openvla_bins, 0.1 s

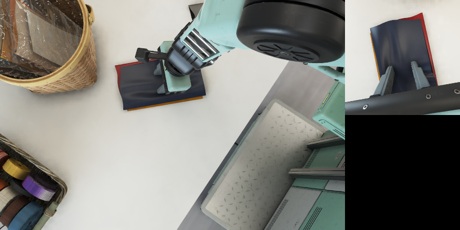R -30 -87 860, -34 22 91, -18 -97 17, 38. Camera 853, -1 -17 -99

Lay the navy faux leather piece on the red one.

127 126 128 128 128 128 107
